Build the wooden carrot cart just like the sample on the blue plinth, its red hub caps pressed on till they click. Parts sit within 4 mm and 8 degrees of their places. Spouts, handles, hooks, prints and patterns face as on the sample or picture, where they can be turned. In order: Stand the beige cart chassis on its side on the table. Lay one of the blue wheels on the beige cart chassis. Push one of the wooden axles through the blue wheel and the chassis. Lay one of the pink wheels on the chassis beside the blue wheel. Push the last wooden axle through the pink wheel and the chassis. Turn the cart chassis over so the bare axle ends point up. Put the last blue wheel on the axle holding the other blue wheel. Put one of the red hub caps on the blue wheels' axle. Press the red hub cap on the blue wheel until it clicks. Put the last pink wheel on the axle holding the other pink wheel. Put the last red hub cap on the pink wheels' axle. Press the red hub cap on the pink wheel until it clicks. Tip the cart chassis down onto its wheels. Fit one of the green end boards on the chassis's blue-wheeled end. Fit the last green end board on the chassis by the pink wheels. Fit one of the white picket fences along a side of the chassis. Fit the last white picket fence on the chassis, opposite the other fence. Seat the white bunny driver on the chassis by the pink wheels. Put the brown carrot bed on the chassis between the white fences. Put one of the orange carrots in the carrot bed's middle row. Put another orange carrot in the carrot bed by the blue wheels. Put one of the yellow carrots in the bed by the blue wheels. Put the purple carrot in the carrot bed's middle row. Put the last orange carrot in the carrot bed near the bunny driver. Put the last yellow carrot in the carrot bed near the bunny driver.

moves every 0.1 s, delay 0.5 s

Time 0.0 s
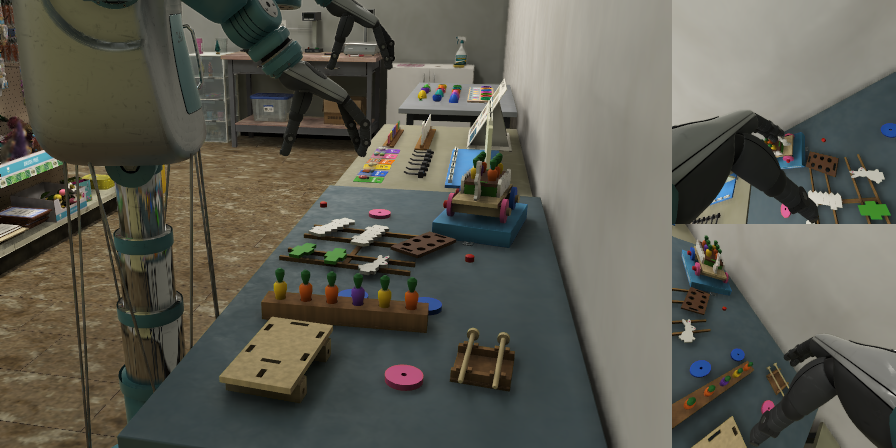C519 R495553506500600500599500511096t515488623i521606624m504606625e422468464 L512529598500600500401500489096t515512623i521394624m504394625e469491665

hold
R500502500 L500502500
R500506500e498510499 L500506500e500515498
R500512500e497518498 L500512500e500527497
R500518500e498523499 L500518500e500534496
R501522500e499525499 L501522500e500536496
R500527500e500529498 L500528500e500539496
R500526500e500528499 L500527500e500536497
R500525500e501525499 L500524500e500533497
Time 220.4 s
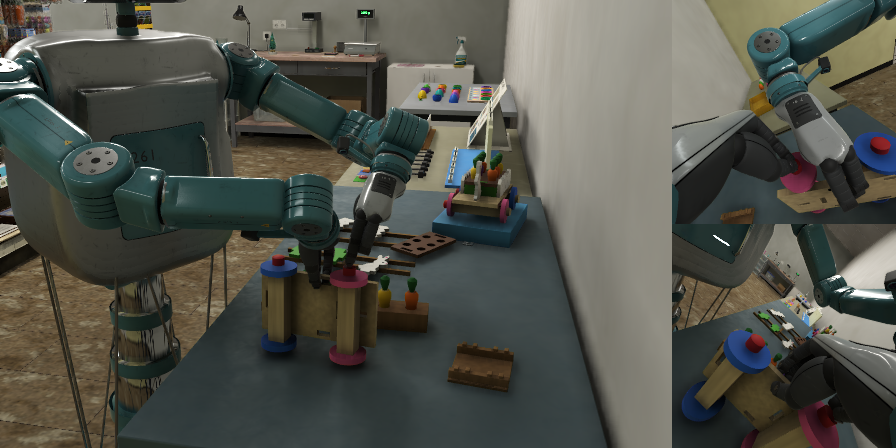C519 R493605496501598521521480596002t518542622i524561626m506557624e421558467 L506591487468594495505507600000t515460624i517450625m506457570e512564582

R500492500 L527501529t501487496i501512495
R500489500t502526486m498489495 L529501533t501494498i501505498m500500497
R500490500 L531500534t501497499i501502499
R500493500 L532500535
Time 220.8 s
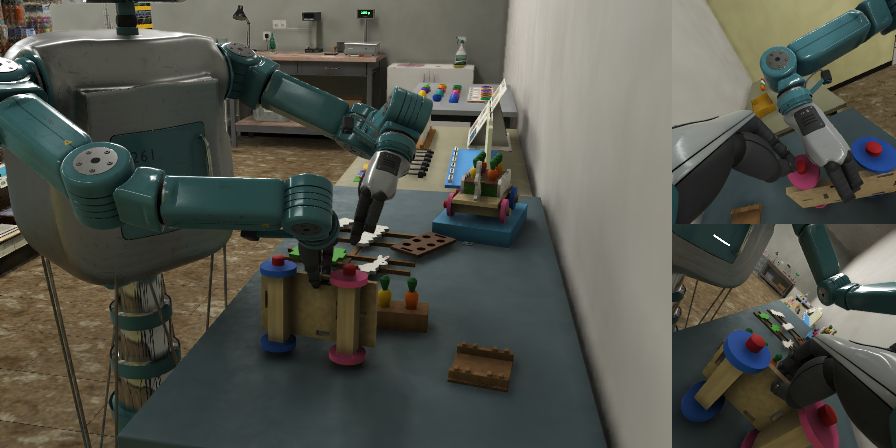C519 R493605496501598520521480596002t518542622i523561625m507557624e421557467 L510584492468595495505506600000t515460624i518450625m506457570e515561586

R500496500 L530500534t500497499m500499500
L522500525m500500501
L514500515e502495510
L506500507m500500501
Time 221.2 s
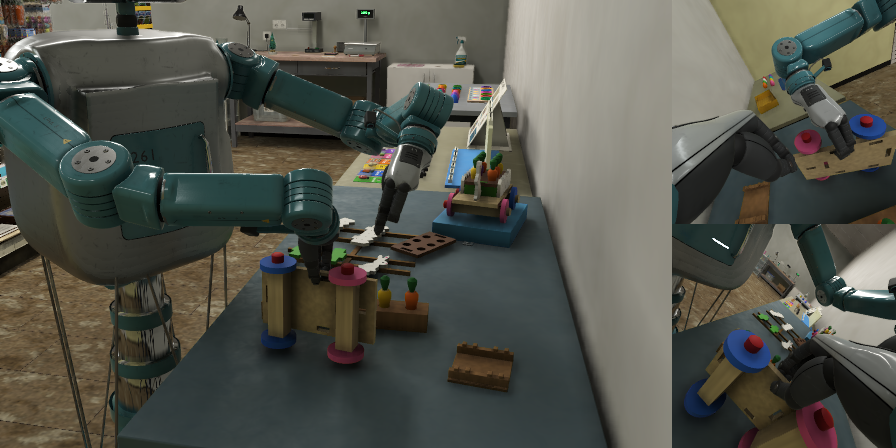C519 R493602496501598520521480596002t519542622i522561625m507557624e421556466 L521584505468595495505507600000t515460624i517450625m506456568e517561597

hold
hold
Li500503499
hold
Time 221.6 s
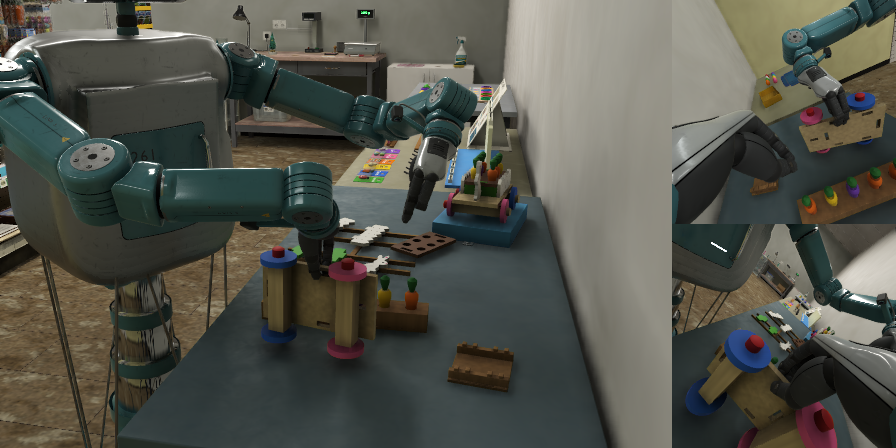C519 R493601496501598520521480596002t518542622i522561625m506557624e421556466 L532584517468594495505507600000t515460624i517449625m506456567e518559604

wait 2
R499492496503504498500
R498486491507509495500t501526486m499490495
R497483485510514492500
R496484483513518490500
R496489482515519489500
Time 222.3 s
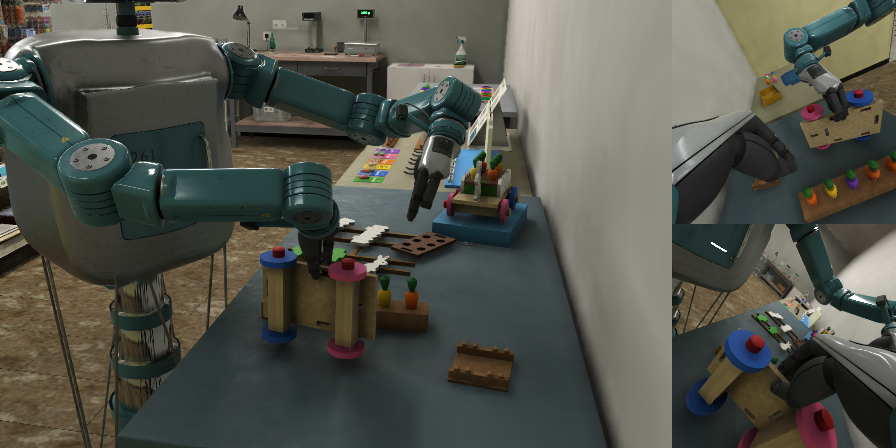C519 R493601496501598521521480596002t518542622i522561625m506557624e421556466 L533583518468594495505506600000t515460624i517449625m506456568e518559604

R496495482515519489500
R496499482514519490500e461524493
R496501482515520490500e462524497
R496505483515519489500e464528504 Li501503499
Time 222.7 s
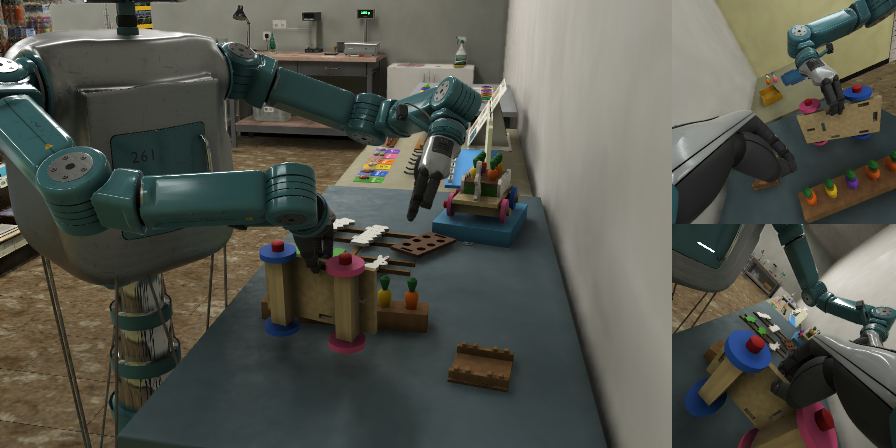C519 R493595492513595530532467589002t518542622i522561625m506557624e410561458 L533583518468594495505507600000t515460624i517449625m506456568e518559604

R496511483514519489500e468531510 Lt501498498
R496519485512517491500e475530516
R497523488510513493500e483527519 L500500500t500498499
R498519494506508495500e492518514
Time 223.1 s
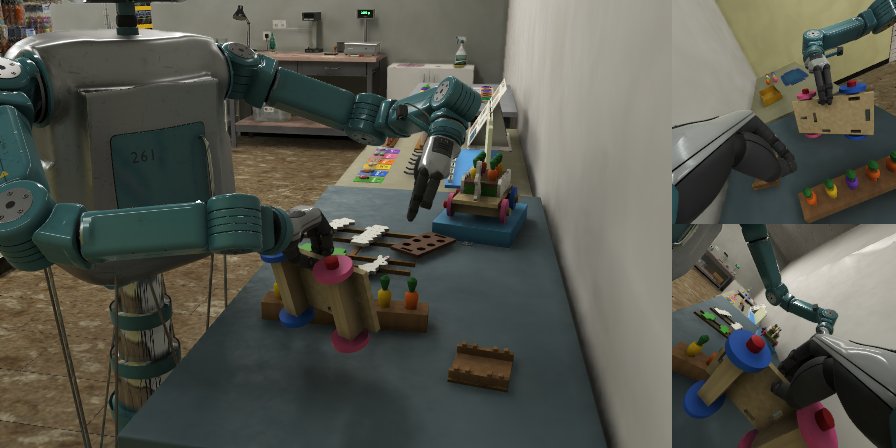C519 R492593485537583542548444568002t518542622i522561625m506557624e394571454 L533583518468594495505507600000t515460624i517449625m506456568e518559604

R500511498
hold
R500500501
hold
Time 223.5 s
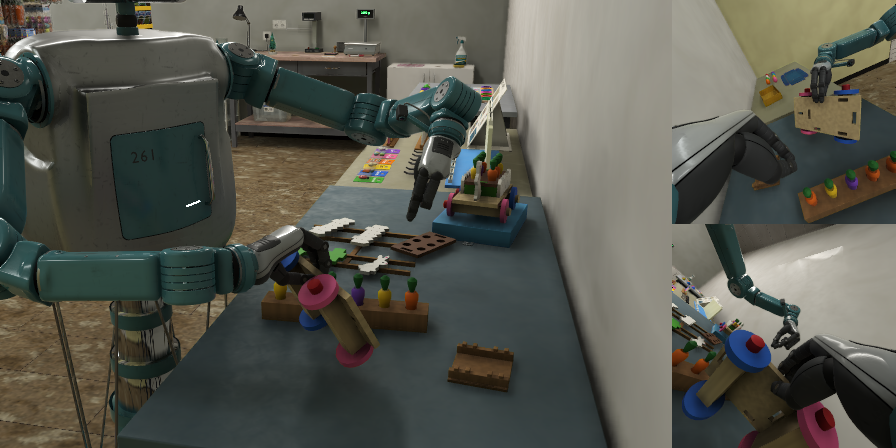C519 R492597479557569544553428544002t518542622i522561625m506557624e384581458 L533583518468594495505506600000t515461623i518449625m506456568e518559604

Lt500497499
hold
Rt500526486i499485495
hold
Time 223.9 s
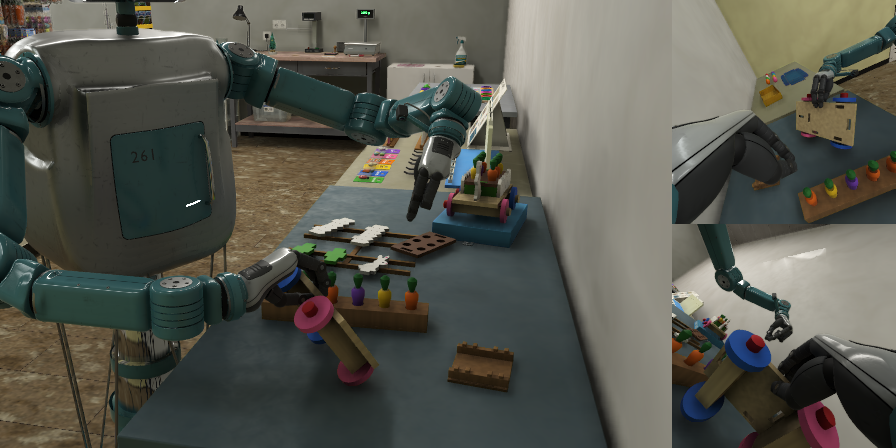C519 R492603477563564543553423536002t518542622i522561625m506557624e382586462 L533584518468594495505506600000t515461624i518449625m506456568e518559604

hold
hold
hold
hold
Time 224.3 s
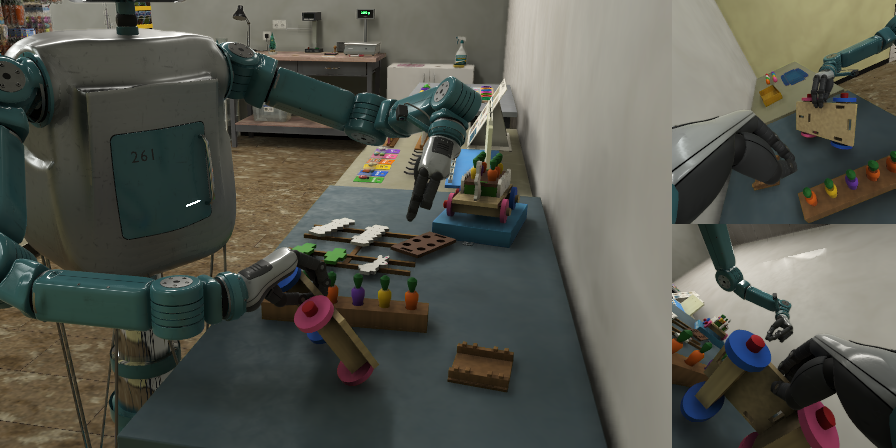C519 R492603477563564543553423536002t518542622i522561625m506557624e382586462 L533584518468594495505506600000t515461623i518449625m506456568e518559604

hold
R501500501500499500500
R503501502499498499500
R506502503499496499500
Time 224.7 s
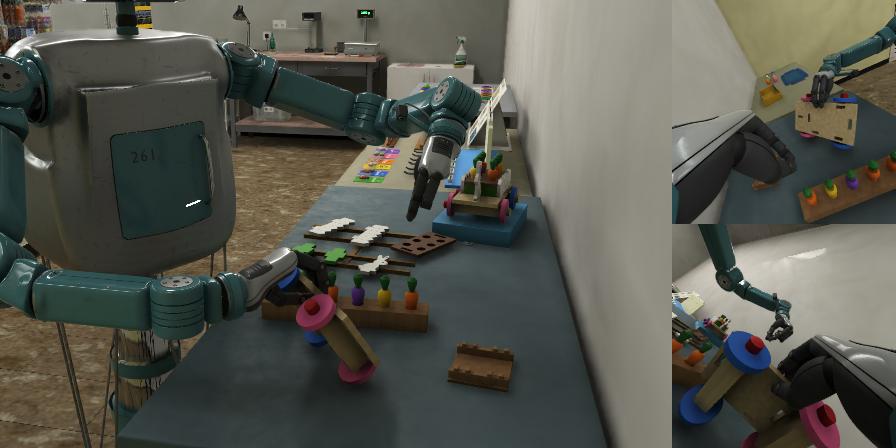C519 R492603477563564543553423536002t517542622i523561626m506557624e382586462 L533584518468594495505506600000t515461623i518449625m506456568e518559604

R508502503499496499500
R508502504499495499500
R507503504498495499500
R508502504498496499500
